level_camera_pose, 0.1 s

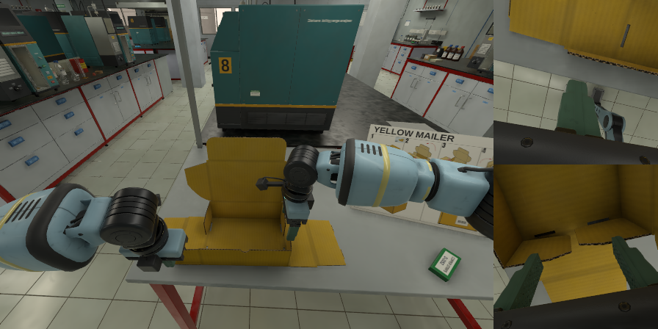R 119 457 337, -1 100 4, 2 -4 100, 78. L -182 455 226, 1 99 15, 100 0 -1, 0. Base. Camera 1393, 0 60 80, 100 0 0
R530614334499600504502496600078 L455614307501599515600500499000 B500500500

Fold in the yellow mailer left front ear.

R530618334500600504502496600079 L455623307500599514600500499000
